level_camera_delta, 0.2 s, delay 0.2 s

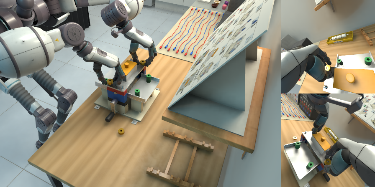R -126 632 755, 1 100 -1, 100 -1 0, 25, tips 21 37 153, 34 80 155, 9 84 154. L 11 632 894, -1 100 0, -100 -1 -6, 24, tips 22 -40 153, 34 -82 155, 9 -86 154. Base. Camera 1607, 1 68 73, 100 -1 0

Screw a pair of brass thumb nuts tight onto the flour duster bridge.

R501500503501559500476t504539485i497480492m499482493 L501500503500570500476t505457478i497526491m499521491 B500500500
